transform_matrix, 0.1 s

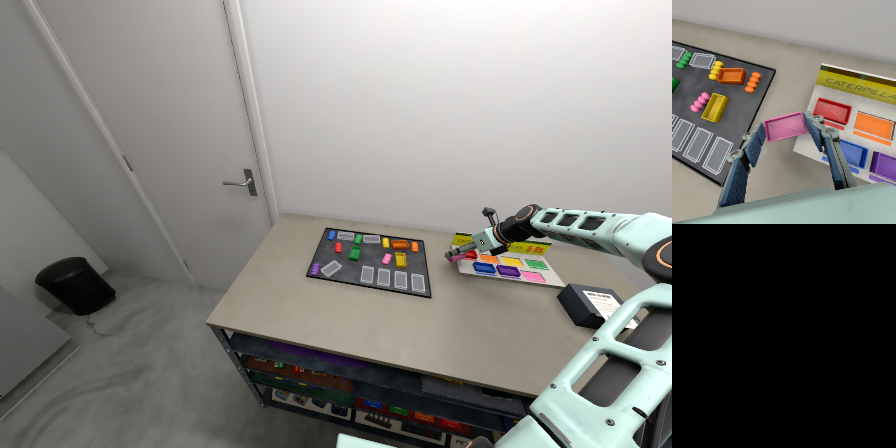R 678 -181 92, 44 29 -85, 55 -83 0, 67. Base. Camera 6 151 665, 79 15 -60, 19 -98 0
matrix: 0.706 0.552 0.444 0.678 0.468 -0.834 0.293 -0.181 0.532 0.001 -0.847 0.092; gripper: 0.067
base: 0.000 0.000 0.000

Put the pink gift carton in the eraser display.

matrix: 0.767 0.422 0.483 0.678 0.358 -0.906 0.224 -0.251 0.532 0.001 -0.847 0.092
